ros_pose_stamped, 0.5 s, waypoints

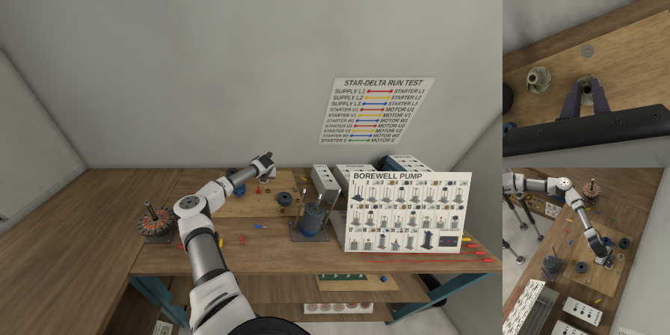R 960 123 32, 58 8 -81, 13 -99 -1, 18. Base. Camera 255 21 624, 78 19 -59, 24 -97 0
pose: {position: {x: 0.9604, y: 0.1233, z: 0.0323}, orientation: {x: -0.950, y: -0.060, z: -0.305, w: 0.024}}
gripper: {position: 0.0185}
base: {forward: 0.0000, left: 0.0000, turn_left: 0.000}

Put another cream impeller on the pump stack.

pose: {position: {x: 0.9452, y: 0.1108, z: 0.0692}, orientation: {x: -0.950, y: -0.060, z: -0.305, w: 0.025}}
gripper: {position: 0.0089}
base: {forward: -0.0002, left: -0.0001, turn_left: 0.000}
